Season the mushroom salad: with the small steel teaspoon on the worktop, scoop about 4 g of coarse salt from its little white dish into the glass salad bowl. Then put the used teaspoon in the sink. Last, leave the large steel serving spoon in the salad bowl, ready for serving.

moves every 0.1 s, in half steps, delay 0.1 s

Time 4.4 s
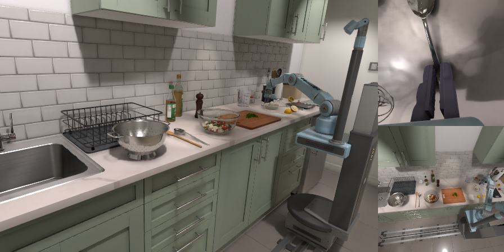C516 R678604814478593469419500559007e714538754

R512430483
R517416478
R519414476500502500500
R521424478500508502500
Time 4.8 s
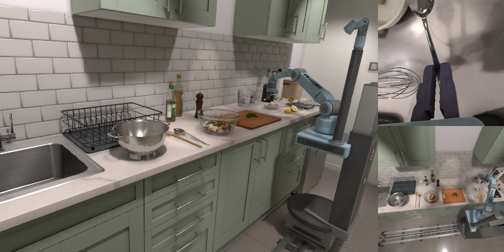C516 R681588810477593470419499559007e716528749

R524438483498514504500
R526458489497522506500
R527472495497528508500
R526482499497532508500
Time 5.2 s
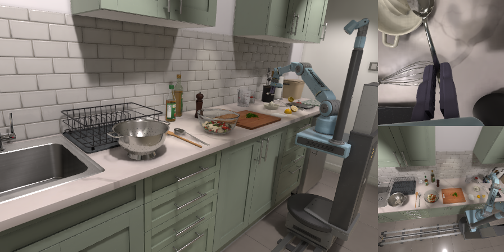C516 R686576807471592473428498569007e720516743

R528486501495534507500
R528486503497534510500
R528488503497534510500
R528486501497534510500
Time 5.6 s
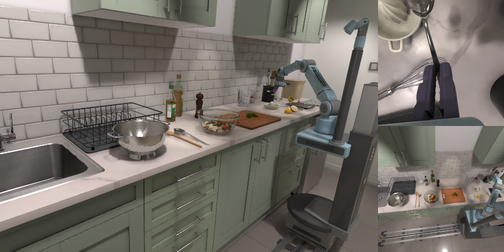C516 R692573807458589479448495585007e726510740

R526488501497534510500
R528486503497536508500
R528486503497536508500e525474479
R530488504497534510500e525476479
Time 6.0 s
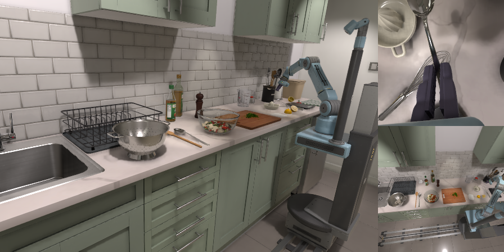C516 R698570808449585490473495596007e730504735

R530486504499534510500
R528488503497534510500
R528486501497534510500
R530488504497534510500
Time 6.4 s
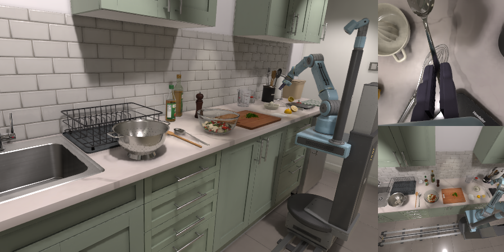C516 R705567809441581502500497600007e734499731

R528486503497534508500
R526488503497530508500
R522490503499526506500
R518494502500518504500
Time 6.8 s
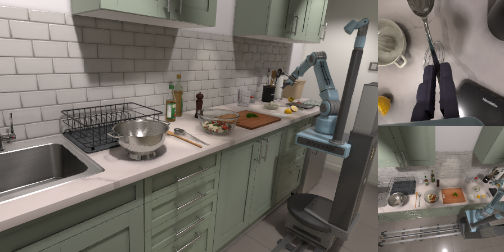C516 R711565809439578515524499597007e736495726

R510496499500510504500
R506498501500506502500
hold
hold
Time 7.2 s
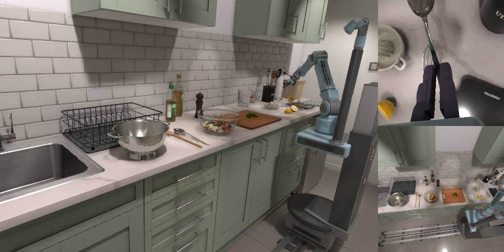C516 R713564810439576520531500595007e737494724

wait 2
B500502500
B500505500
R498500500 B500510500
B500514500
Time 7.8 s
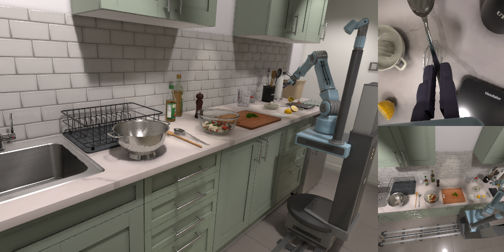C516 R712564809439577520531500595007e736494723

B500517500
B500521500
B500525500
B500528500
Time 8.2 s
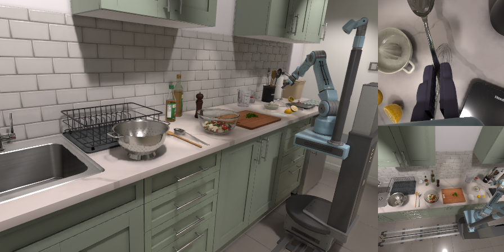C516 R707564804439577520531500595007e731494718

B500531500
B500535500
B500539500
B500542500
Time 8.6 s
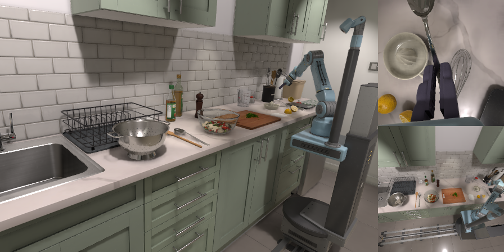C516 R697564795439577520531500595007e721494709

B500545500
B501548500
B501551500
B500553500
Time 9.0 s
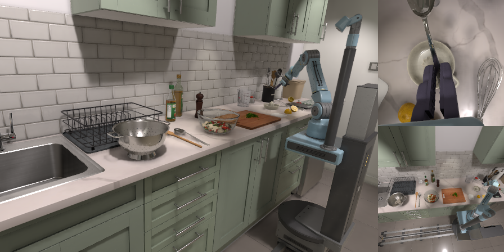C516 R682564781439576520531500595007e706494695

B500556500
B500559500
B500561500
B500563500
